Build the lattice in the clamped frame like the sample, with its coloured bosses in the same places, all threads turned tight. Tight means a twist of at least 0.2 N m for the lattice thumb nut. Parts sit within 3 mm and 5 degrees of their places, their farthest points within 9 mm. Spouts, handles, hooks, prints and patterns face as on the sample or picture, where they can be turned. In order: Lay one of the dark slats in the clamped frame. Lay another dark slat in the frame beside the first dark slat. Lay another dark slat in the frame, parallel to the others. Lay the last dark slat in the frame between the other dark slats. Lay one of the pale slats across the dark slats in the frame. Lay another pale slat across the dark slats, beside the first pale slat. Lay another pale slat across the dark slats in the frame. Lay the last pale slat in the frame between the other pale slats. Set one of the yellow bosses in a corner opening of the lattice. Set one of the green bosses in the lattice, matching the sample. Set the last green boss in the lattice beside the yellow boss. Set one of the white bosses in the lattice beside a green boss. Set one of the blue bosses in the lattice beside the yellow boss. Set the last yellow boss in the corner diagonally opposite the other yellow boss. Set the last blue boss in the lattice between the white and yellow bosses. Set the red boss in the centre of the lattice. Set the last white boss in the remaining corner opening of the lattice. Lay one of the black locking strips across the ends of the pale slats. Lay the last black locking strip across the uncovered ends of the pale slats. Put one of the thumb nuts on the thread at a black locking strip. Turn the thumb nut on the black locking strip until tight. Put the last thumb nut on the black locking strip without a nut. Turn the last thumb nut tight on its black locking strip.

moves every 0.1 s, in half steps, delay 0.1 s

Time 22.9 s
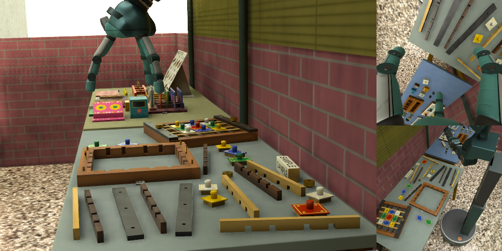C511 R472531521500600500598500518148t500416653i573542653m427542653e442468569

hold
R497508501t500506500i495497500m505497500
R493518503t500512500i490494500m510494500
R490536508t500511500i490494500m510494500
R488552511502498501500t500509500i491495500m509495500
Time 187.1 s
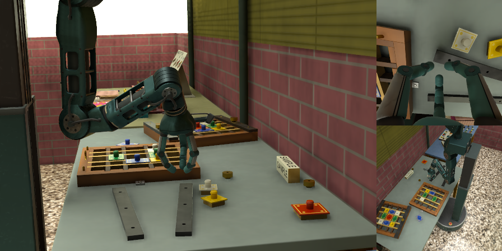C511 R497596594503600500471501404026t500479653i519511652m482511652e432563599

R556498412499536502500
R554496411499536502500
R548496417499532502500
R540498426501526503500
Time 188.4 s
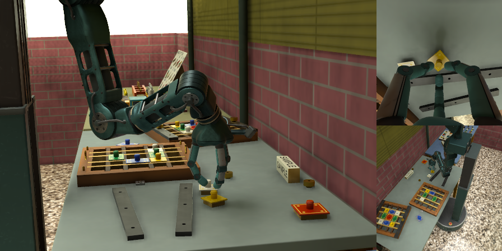C511 R514596565500600500437500422026t500479653i519511652m482511652e451560587

R498524503
R499526502
R500522500t500502500i499499500m501500500
R500516500t500505498i495497498m505497498
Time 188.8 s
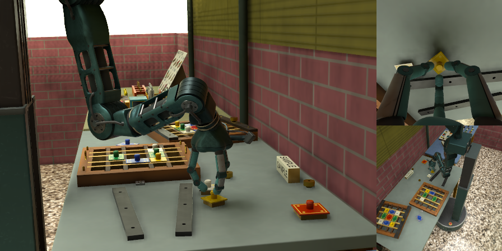C511 R513601566500600500438500422026t500479653i519511652m482511652e450561588

R500512500t500505499i497498500m503498500
R500506500t500501500i499499500m501499500
R500504500t500502499i498499499m502499499
Rt500500501i500500501m500500501
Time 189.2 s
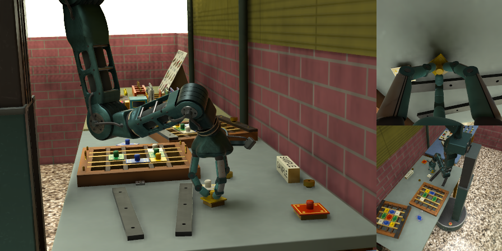C511 R513603566500600500438500422019t500483652i516509652m485509652e449561588

R500502500t500504501i497498501m503499501
Rt500503501
Rt500505500i496498500m504498500
Rt500502499i497498499m503498499
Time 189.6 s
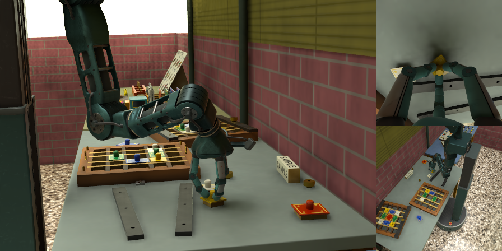C511 R513603566500600500438500422015t500485653i514508653m486508653e449561588

Rt500506497i493496496m507496496
Rt500509495i488493493m511493493
Rt500510495i487493493m512493493
R501494503i488493493
R501482506
R498468513500498500500
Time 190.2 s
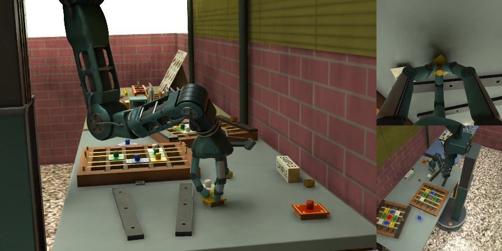C511 R513602566500600500438500422013t500486652i513508652m487507652e449561588

R488456528498492499500
R476456547499486497500
R463466567499480497500
R455478583501476498500
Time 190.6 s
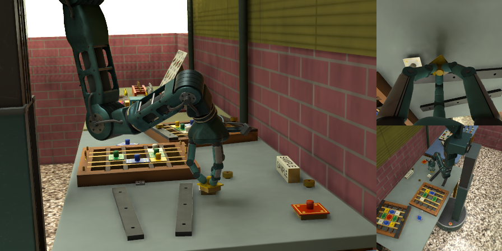C511 R510594574502600500444501417013t500486652i513508652m487507652e445562592

R447488590500474500500
R446494589500474500500
R444494588502472501500
R441494588502472501500
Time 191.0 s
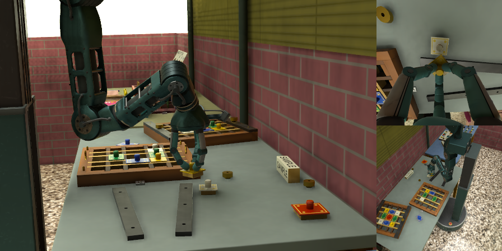C511 R498591593503600499461501408013t500486652i513508652m487507652e433563598

R441494588502472501500
R442494587502472501500
R442492587502472501500
R441492588503472502500
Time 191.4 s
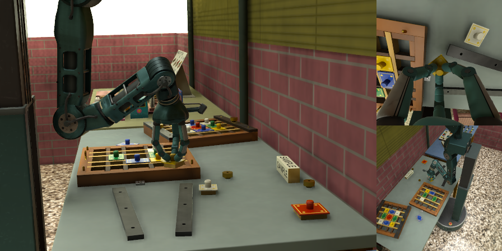C511 R485589612502600500482500402013t500486652i513508652m487507652e421561598

R441492588503472502500
R440492587502472501500
R440490587502472501500
R440492587502472501500
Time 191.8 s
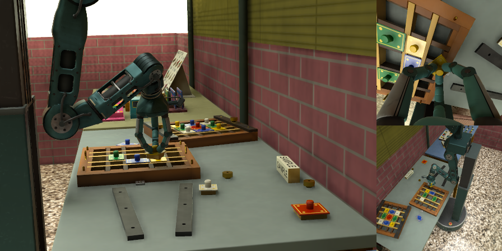C511 R472587631502600500504500400013t500486652i513508652m487507652e419561589

R441492585502472501500
R438494586502472504500
R439494589502472504500
R439494589502472501500
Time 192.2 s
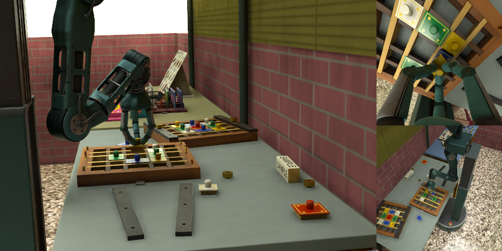C511 R458586649500600500525500403013t500486652i513508652m487507652e429562588

R438498586500472500500
R441506578499474502500
R451516566501480503500
R466524547502486501500
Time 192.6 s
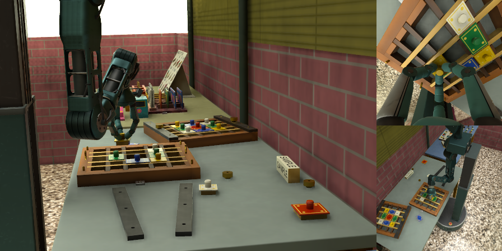C511 R445586666501600499544499410013t500486652i513508652m487507652e435563598

R482528527502492501500
R492524512502496501500
R498512503502498501500
hold
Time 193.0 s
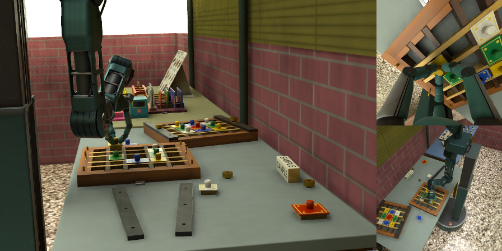C511 R441592671500600500549499413013t500486652i513508652m487507652e435563599

hold
R500502500
R500506500
R498510499498498499500
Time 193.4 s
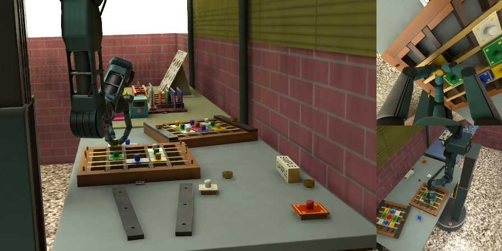C511 R441592672500600500549500413013t500486652i513508652m487507652e435563598

R498512499
R500510500497498501500
R500510500
R500510500
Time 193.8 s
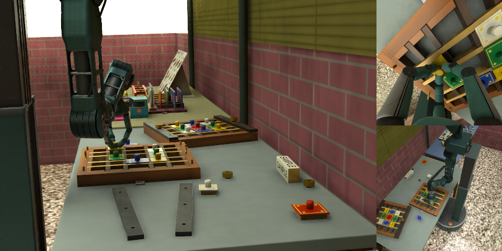C511 R441595671500600498550498414012t500486652i513508652m487507652e435563598

R500510500
R498514499
R499500502500500500500
hold
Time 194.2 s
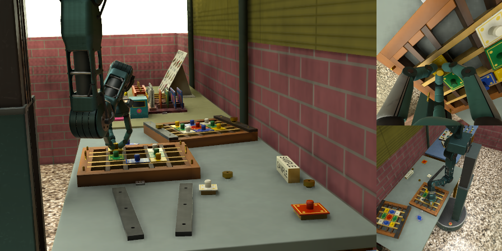C511 R441595671500600499550499414012t500487652i513508652m487507652e435563598

R499498502
hold
hold
hold
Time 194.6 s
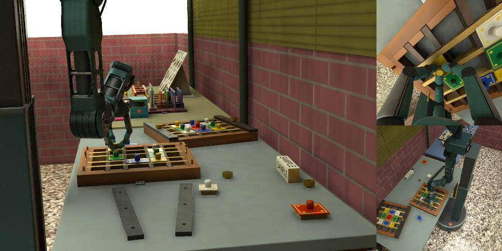C511 R441595671500600499550499414012t500487652i513508652m487507652e435563598

hold
R501500498
hold
R501502498
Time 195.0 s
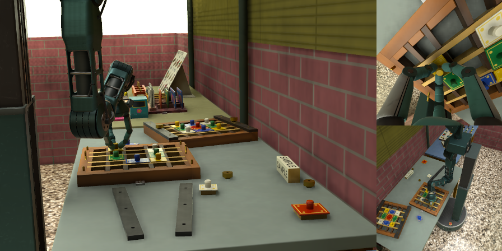C511 R441595671500600499550499414012t500487652i513508652m487507652e435563598

R501506498
R500510500
R500510500
R500510500
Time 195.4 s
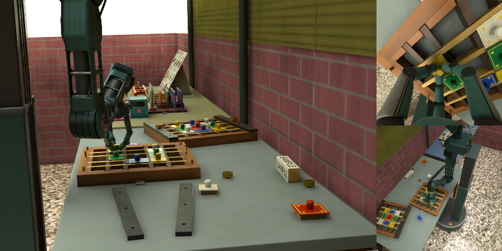C511 R441597671500600499550499414012t500486652i513508652m487507652e435563597

R500510500
R500506500
hold
R500504500498500499500
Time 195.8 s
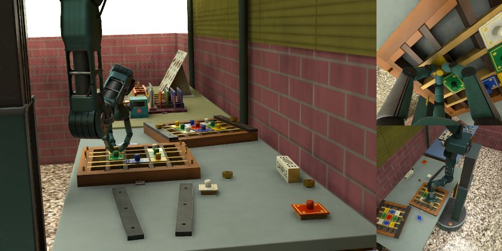C511 R441598671500600499550499414012t500487652i513508652m487507652e435563596

hold
R500500500500500500500
hold
hold
hold
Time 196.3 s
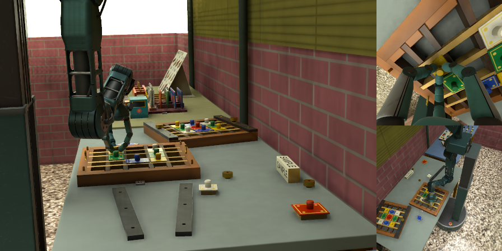C511 R441598671500600499550499414012t500487652i513508652m487507652e435563596

hold
Rt500505498i493496497m507497497
Rt500501500i499500500m501500500
Rt500499500i501500500m499500500
Rt500498500i501501500m499501500
Rt500498499i502501499m498501499
Rt500497500i502501500m498501500
Rt500493500i505503500m495503500
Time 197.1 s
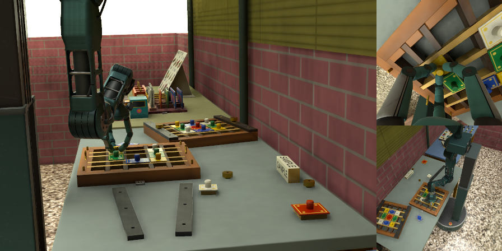C511 R441598671500600499550499414017t500484652i515509652m485509652e435563596

Rt500493500m496502500
Rt500493500
hold
R500496500t500500501
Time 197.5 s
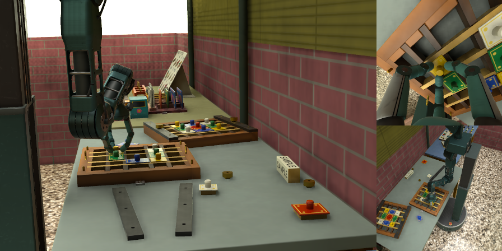C511 R441598671500600499550499414028t500477652i519511652m481511652e435563596

R500484500t500500501i499500500
R501472503t500504499i495497498m505497498
R501464513500502500500t500508497i489494496m510494496
R502468530498504499500t500501500i501500501m499500501
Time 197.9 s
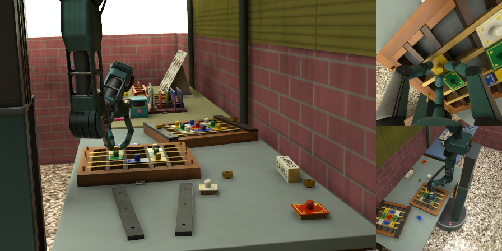C511 R441594672500600499550499414024t500478652i517510651m483510651e436563599

R504480551497508501500i504502502
R506492571499512502500
R507502587502512501500
R507506594503514499500
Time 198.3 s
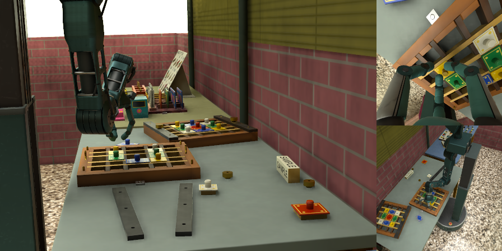C511 R442590684500600498544498410026t500478652i518511652m482511653e438561614

R509508595503514499500
R508508597503512499500
R506510595503512499500
R506512588502512501500
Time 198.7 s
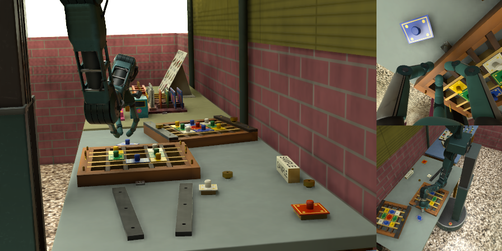C511 R444592705500600499535499406027t500478652i519511653m481511653e440556631

R505512575502510501500
R506512559501508498500
R503512538501506498500
R502510523503504499500
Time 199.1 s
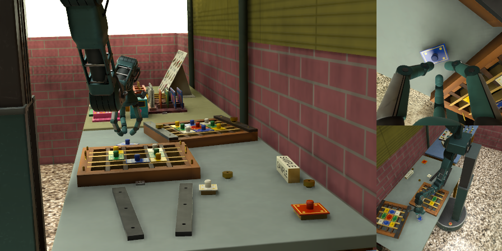C511 R445595721500600498528498404027t500478652i519511653m481511653e441550641

hold
hold
hold
hold
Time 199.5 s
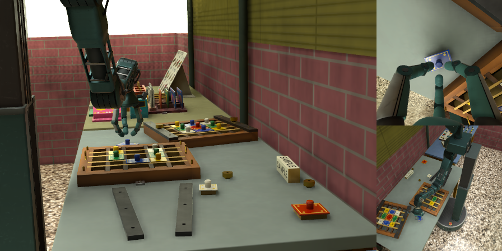C511 R445596723500600499527499404027t500478652i519511653m481511653e441550642

R500510500
R500522500502498501500t500501500i499500500
R501526498
R501524498t500503500i498499500m502499500
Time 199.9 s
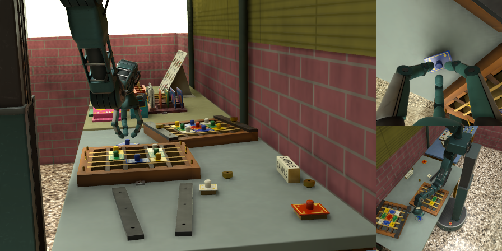C511 R445599723500600500528500404026t500479652i519511653m481511653e441551641

R500518500t500503499i496498498m504497498
R500514500t500502500i498499500m502499500
R500508500t500501500i499499500m502499500
R500506500t500504499i495497498m504497498
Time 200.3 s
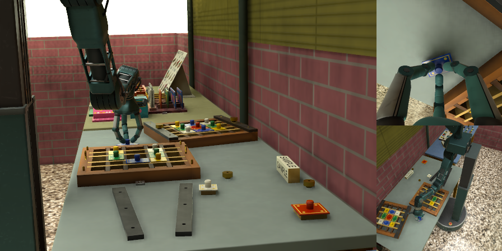C511 R445603723500600500528500404021t500481652i516509652m484509652e441551640

Rt500504500i497498500m503498500
Rt500504500i497498500m503498500
R500500500t500499500i500500501m501500500
Rt500503498i495497497m505497497
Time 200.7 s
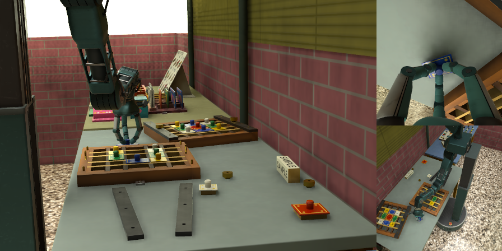C511 R445603723500600500528500404016t500483652i514508652m486508652e441551640

Rt500507496i490494494m510494494
Rt500508496i489494493m510494494
R500498500
R499486497i491495495
R502472494500498500500
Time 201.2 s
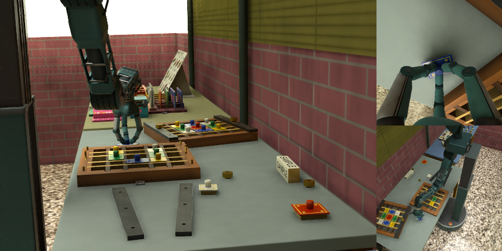C511 R445603723500600500528500404013t500485651i513507651m487507651e441551640

R504462479500492500500
R510456459500488500500
R515462433500480500500
R520474412500472500500
